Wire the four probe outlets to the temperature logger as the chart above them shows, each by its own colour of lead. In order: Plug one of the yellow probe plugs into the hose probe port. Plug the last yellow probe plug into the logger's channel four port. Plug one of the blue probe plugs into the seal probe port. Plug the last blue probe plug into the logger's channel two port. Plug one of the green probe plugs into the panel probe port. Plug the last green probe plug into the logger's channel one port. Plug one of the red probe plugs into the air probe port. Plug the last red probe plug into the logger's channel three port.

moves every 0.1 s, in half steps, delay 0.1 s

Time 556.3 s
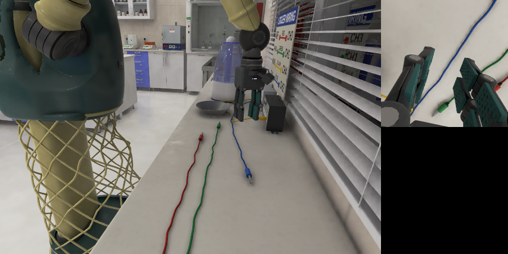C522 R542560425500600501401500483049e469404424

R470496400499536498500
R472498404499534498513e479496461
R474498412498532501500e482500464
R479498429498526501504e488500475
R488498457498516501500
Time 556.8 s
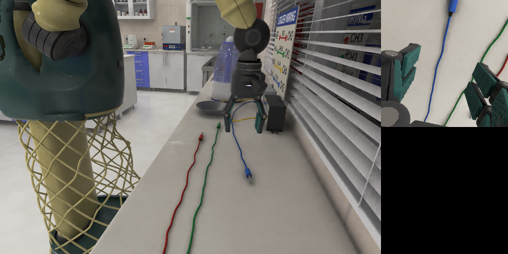C522 R534559401500600500401500513073e464404415

R493498479498508501500
hold
R500498500
hold
hold
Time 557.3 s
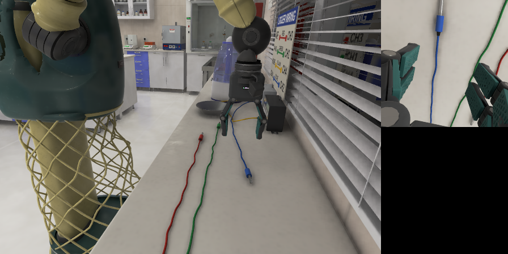C522 R532559395500600500402500521076e463403413

R502508495500498500460
R503518489500494500460
R507534480500490500460
R511546474500488500477
R510552469500486500500
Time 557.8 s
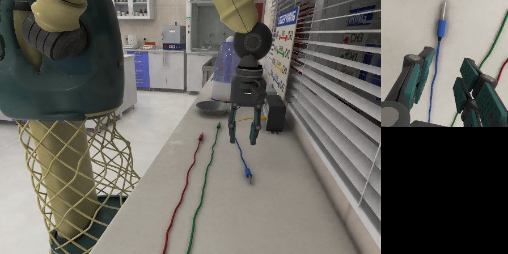C522 R533564391500600500401500516031e467409408

R510552469500486500500
R509550475500488500500
R506546483499490498500
R502536492
R501524497
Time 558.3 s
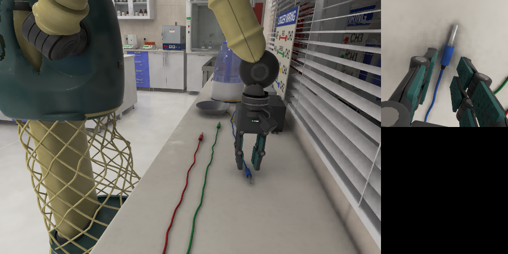C522 R536578384500600500400500504030e473419401

R500512500
hold
hold
R499498503500500500470
hold
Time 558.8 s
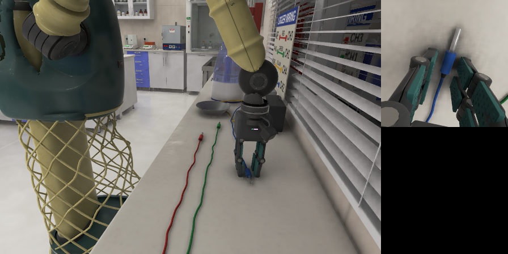C522 R536581384500600500400500505030e474420401

hold
hold
R500500500
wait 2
R500488500e490494494
R499472503
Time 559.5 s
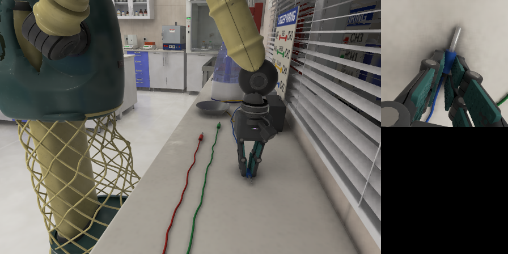C522 R536580384500600500400500505012e473419401

R498450505500498500500
R501434515500494500500
R508438544500484500500
R513456573499472503500
R518478591499464503500e502484533
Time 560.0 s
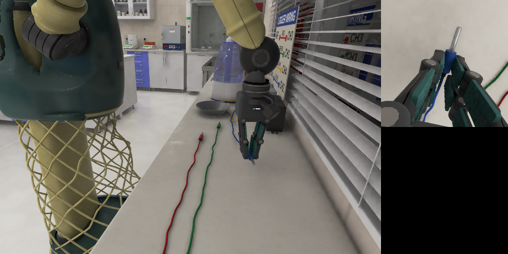C522 R537568389501600500400501498012e467412404

R520492599500462500500
R518498600502460499500
R516498600502460499500
R519498601500460500500
R519498601501460502500e519506531
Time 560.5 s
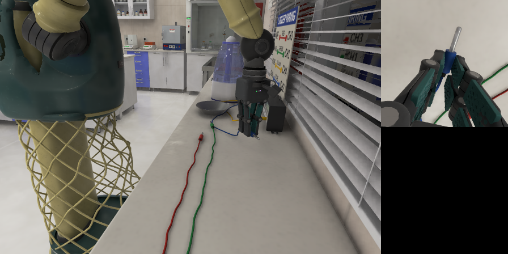C522 R542564418501600499409500459012e471409418

R519498601501460502500e516508525
R520498599502460499500e518508529
R519498601502460499500e520508532
R520496603500460500500e520510532
R519498601500460500500e521512534
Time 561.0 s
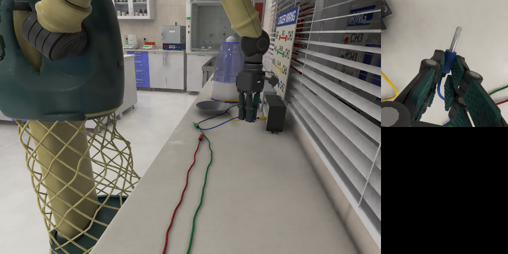C522 R548564446500600500431500428012e477411427

R518498600502460499500
R518498600502460499500
R518498600501460502500
R520500599501460502500e526522531
R519504592500464500500e525524529
